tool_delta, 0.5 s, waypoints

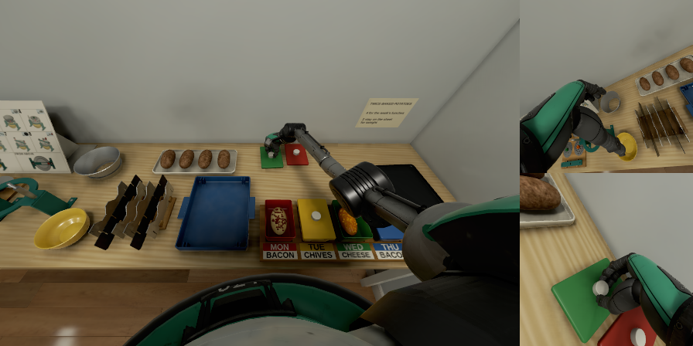R 59 580 598, 0 100 0, -52 0 85, 20, tips 15 27 125, 25 64 125, 6 60 125, -10 40 60, -21 39 55. L -483 124 271, 0 100 -1, 21 -1 -98, 96, tips 15 12 123, 21 -106 124, 4 -106 125, -13 -107 122, -28 -104 102. Base. Head -12 50. Camera 608, 0 77 63, 100 0 0

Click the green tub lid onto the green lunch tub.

R499472432500500500486t502517496i498490498m500495498r500501497l500502497 L500500500 B500500500
